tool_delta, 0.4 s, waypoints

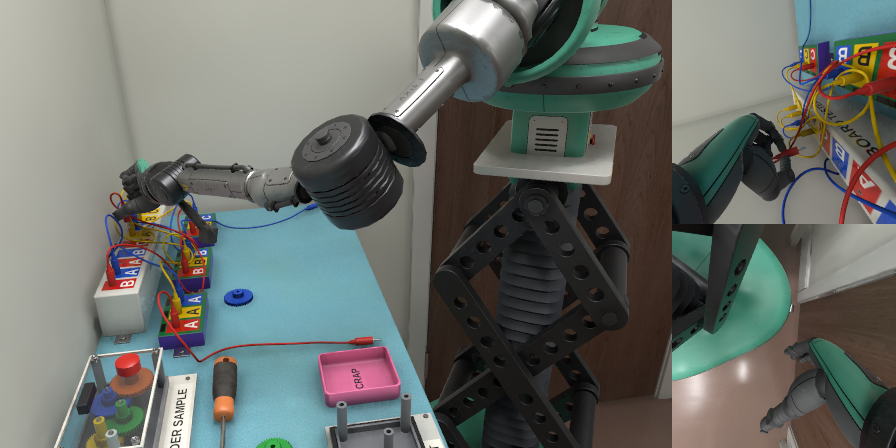R 457 869 1138, 64 73 -24, -63 68 37, 96, tips 15 -12 123, 21 106 124, 4 106 125, -13 107 122, -28 104 102. L -388 379 898, -87 47 13, -12 5 -99, 1, tips 18 -35 106, 19 -56 108, 7 -45 63, -10 -43 56, -22 -42 51. Base. Camera 1319, -1 42 91, 100 3 0

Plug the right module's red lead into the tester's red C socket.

R500500500t500500500i500500500r500500500 L517501512499495499499t500497499i501503499m500500502r500500501l501500501 B500500500
